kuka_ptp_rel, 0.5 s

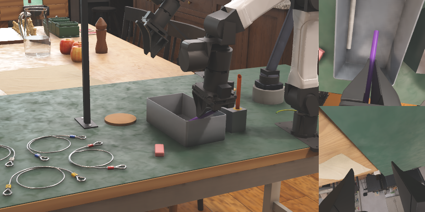R joints -2 -34 137 38 86 1, 303 -296 108, 63 5 -78, 0 100 6, 75. L joints -4 1 117 61 81 95, 341 251 70, 2 -16 -99, -99 -17 1, 10. Camera 858 1437 505, -31 -90 -31, -95 32 2

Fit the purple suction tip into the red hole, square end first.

L: PTP_REL {A1 9.60, A2 -4.72, A3 -8.56, A4 7.50, A5 5.97, A6 -3.23}
L: GRIP(5.4)
